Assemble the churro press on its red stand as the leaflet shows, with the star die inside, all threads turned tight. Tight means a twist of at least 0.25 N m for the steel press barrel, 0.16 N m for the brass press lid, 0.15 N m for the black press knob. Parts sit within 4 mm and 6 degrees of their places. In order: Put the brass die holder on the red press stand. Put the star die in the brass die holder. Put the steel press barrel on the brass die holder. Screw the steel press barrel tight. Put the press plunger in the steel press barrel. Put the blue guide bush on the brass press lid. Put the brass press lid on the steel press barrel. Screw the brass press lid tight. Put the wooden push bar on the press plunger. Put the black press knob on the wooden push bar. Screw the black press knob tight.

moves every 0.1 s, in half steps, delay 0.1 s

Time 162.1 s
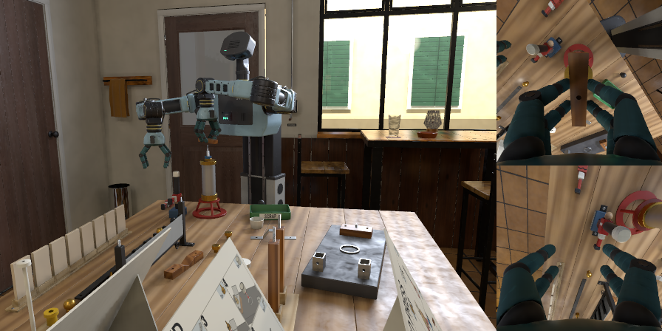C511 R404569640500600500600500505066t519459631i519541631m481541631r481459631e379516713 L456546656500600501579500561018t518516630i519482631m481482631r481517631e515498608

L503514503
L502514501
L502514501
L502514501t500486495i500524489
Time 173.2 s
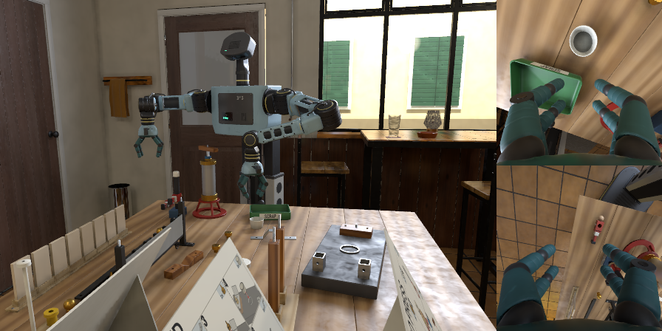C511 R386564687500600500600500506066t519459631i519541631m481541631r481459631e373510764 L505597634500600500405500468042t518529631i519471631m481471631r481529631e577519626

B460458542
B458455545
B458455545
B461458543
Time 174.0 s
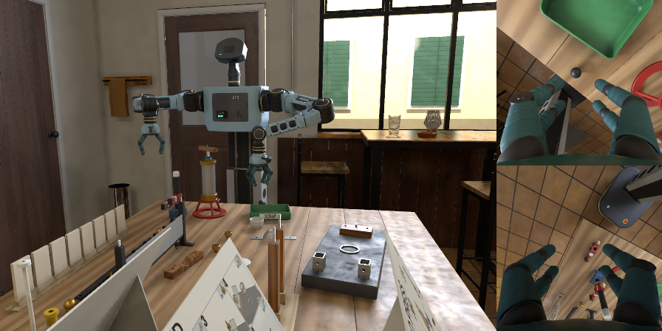C511 R383565706500600500596500528066t519459631i519541631m481541631r481459631e355510776 L511597680500600499415500447042t518529631i519471631m481471631r481529631e584519688

hold
hold
hold
hold
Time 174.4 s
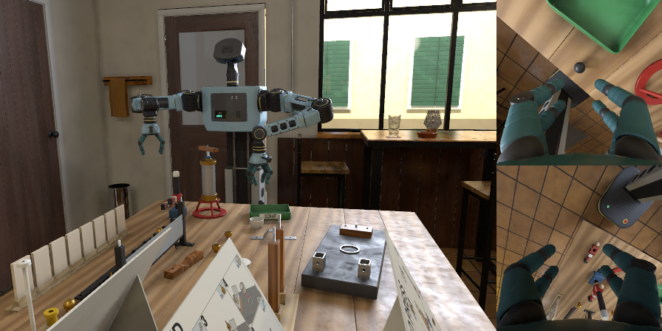C511 R384565705500600500596500529066t519459631i519541631m481541631r481459631e354510776 L512597681500600500415500447042t518529631i519471631m481471631r481529631e584519690

hold
hold
hold
hold
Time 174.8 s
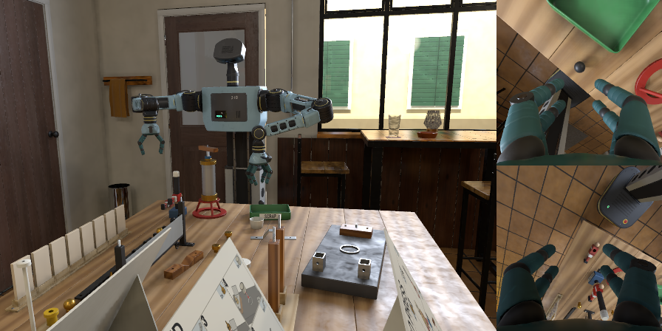C511 R383565706500600500596500529066t519459631i519541631m481541631r481459631e354510777 L511597681500600500415500447042t518529631i519471631m481471631r481529631e584519690

hold
hold
hold
hold
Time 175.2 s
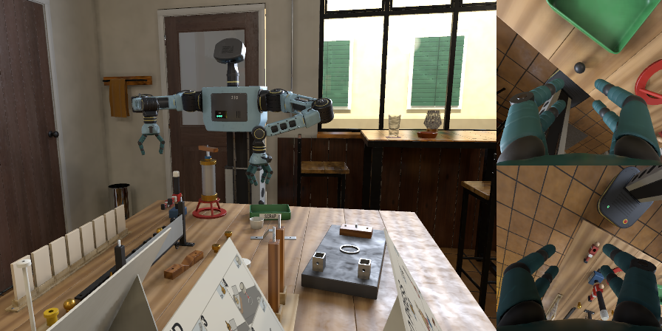C511 R383565706500600500596500529066t519459631i519541631m481541631r481459631e354510777 L511597681500600500415500447042t518529631i519471631m481471631r481529631e584519690

L502512501
L502526501500498500500
L500548500
L500562500
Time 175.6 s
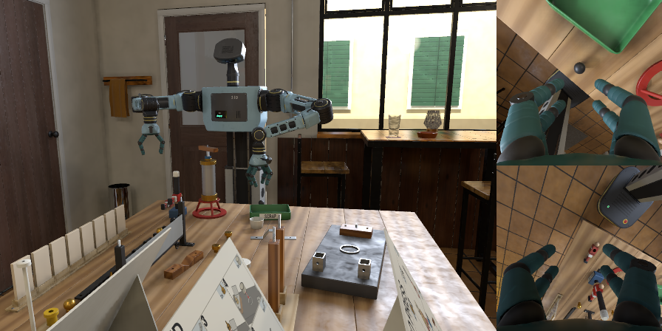C511 R383565706500600500596500529066t519459631i519541631m481541631r481459631e354510777 L511601681500600500416500446042t518529631i519471631m481471631r481529631e583520690

L499560502500498500500
L500548500
L502530501499498502500
hold
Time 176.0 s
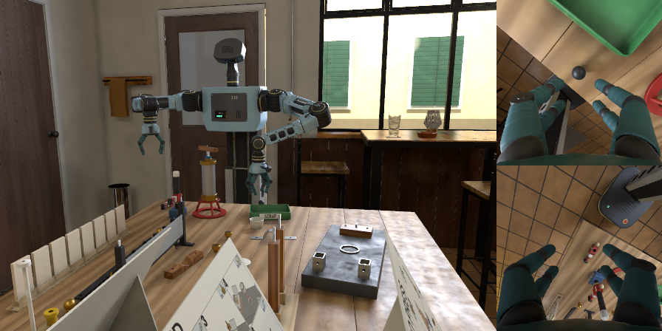C511 R383565706500600500596500529066t519459631i519541631m481541631r481459631e354510777 L511609681501600500416501445042t518529631i519471631m481471631r481529631e581524688

L501504502
hold
hold
L504510501
L504520501
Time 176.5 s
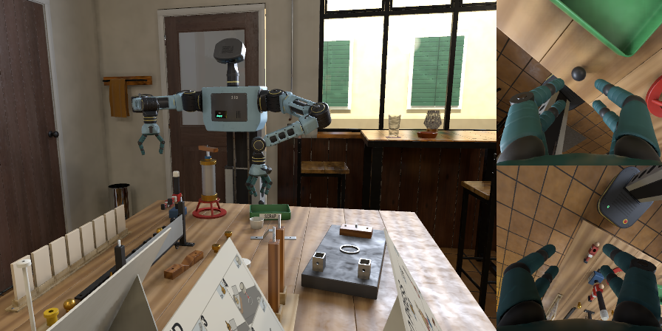C511 R383565706500600500596500529066t519459631i519541631m481541631r481459631e354510777 L510610681500600500416500445042t518529631i519471631m481471631r481529631e581524688

L503538503
L503552503t500494500i500506500m500506500r500494500
L503550503t500488500i500512500m500512500r500488500
L504540501t500488500m500512500r500488500
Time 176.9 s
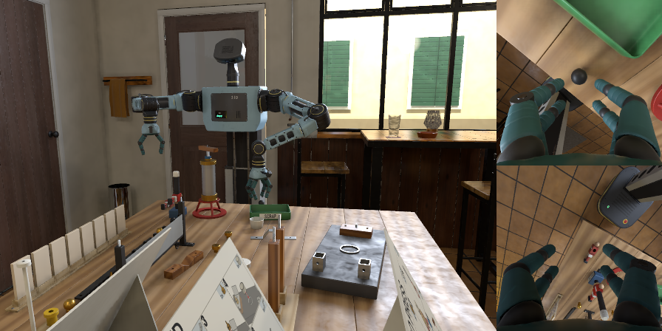C511 R383565706500600500596500529066t519459631i519541631m481541631r481459631e354510777 L511616681500600500416500445037t518527631i519473631m481473631r481527631e579527688

L504524501t500499500i500502500m500502500r500497500
Lt500494498i500509497m500509497r500490497
Lt500489495i500518493m500516493r500484493
Lt500484494i500523490m500522490r500478490
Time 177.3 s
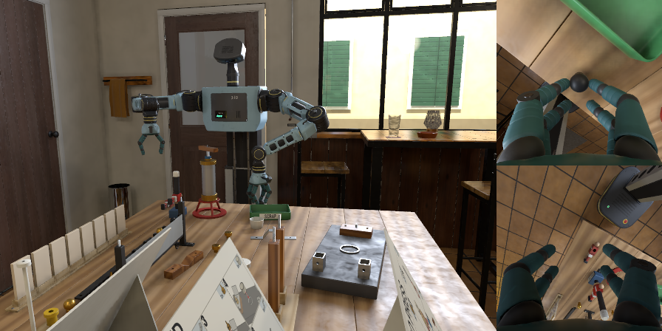C511 R383565706500600500596500529066t519459631i519541631m481541631r481459631e354510777 L511620681500600500416500445023t518519631i519481631m481483630r481516630e578528688

Li500522491m500517493r500484493
Li500523491m500509496
Lm500508497
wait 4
L502502501
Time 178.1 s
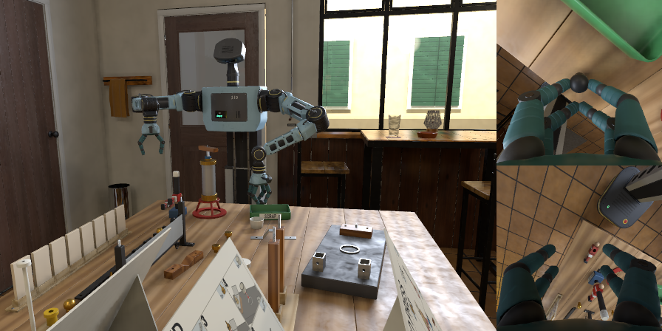C511 R383565706500600500596500529066t519459631i519541631m481541631r481459631e354510777 L511620681500600500416500445020t518518630i519482630m481494626r481506626e578528688

hold
hold
L502490501
L502472501500498500500
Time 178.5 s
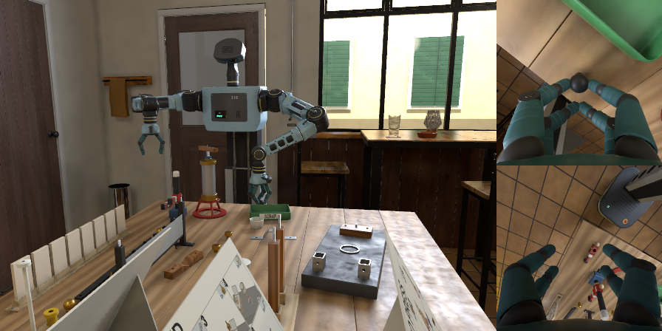C511 R383565706500600500596500529066t519459631i519541631m481541631r481459631e354510777 L511620681500600500416500445020t518518630i519482631m481494626r481506626e578528688

L502440501500494500500
L504408501500486500500e518460503
L504376501500466500500
L502356501500446500500
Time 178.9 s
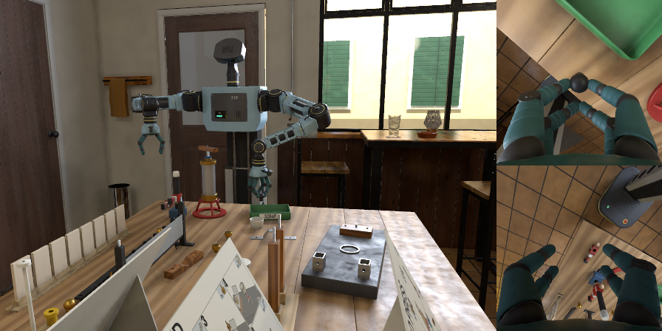C511 R383565706500600500596500529066t519459631i519541631m481541631r481459631e354510777 L511607681500600500421500439020t518518630i519482631m481494626r481506626e582522689

L498344499500428500500
L491340495501416498500
L475344486502408499500
L457350477502406499500
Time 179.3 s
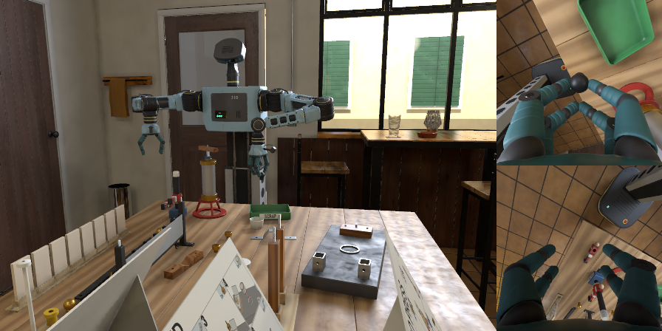C511 R383565706500600500596500529066t519459631i519541631m481541631r481459631e354510777 L509581680500600499455499411020t518518630i519482631m481494626r481506626e585515690

L435358466502404501500e435460437
L419368458502404501500e413458427
L404378451500404500500e389462422
Re499500498 L393388446500404500500e378460427
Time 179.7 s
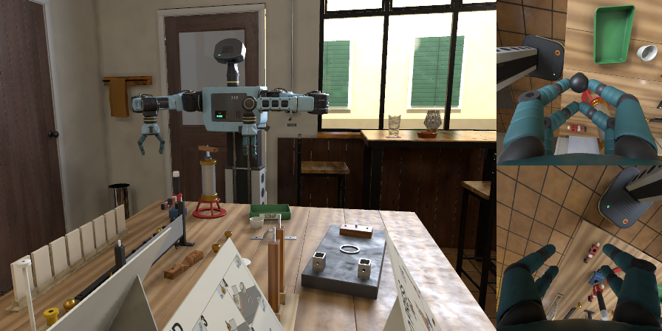C511 R383565706500600500596500529066t519459631i519541631m481541631r481459631e354510777 L497559673500600499507499400020t518518630i519482631m481494626r481506626e573509680

L383398443500404500500
L378408439500402500500
L372420438499402502500
L371436435499404502500
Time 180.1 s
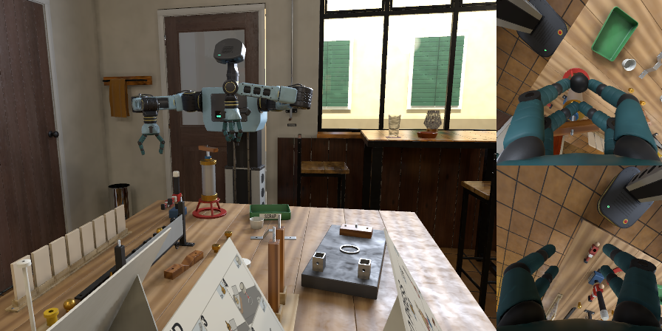C511 R383565706500600500596500529066t519459631i519541631m481541631r481459631e354510777 L477544663501600500558500419020t518518630i519482631m481494626r481506626e552502671

L378464439499408502500
L391488445498414501500
L418508459498430501500
L445516474497450503500
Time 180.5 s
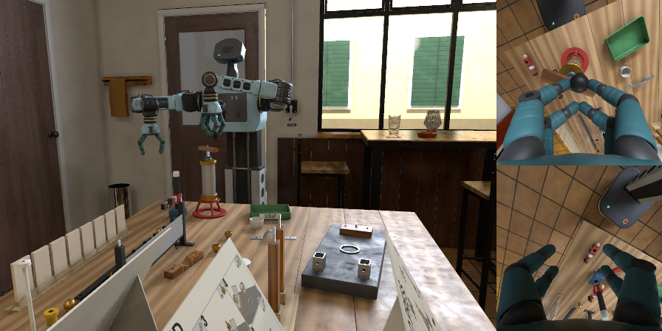C511 R383565706500600500596500529066t519459631i519541631m481541631r481459631e354510777 L458540653502600502590499455020t518518630i519482631m481494626r481506626e532499669

L473516486497470503500
hold
hold
hold
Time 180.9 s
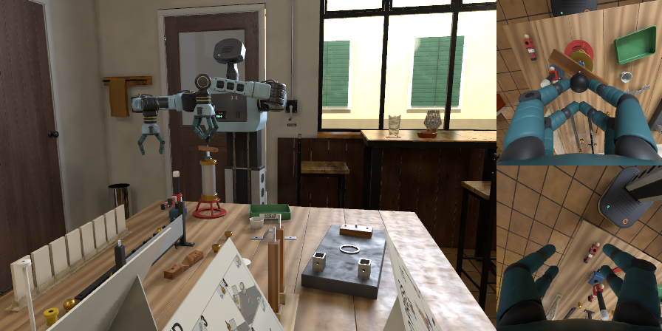C511 R383565706500600500596500529066t519459631i519541631m481541631r481459631e354510777 L454542651501600501595500467020t518518630i519482631m481494626r481506626e528499669

hold
L503502503
L503506503
L505510504
L505512504
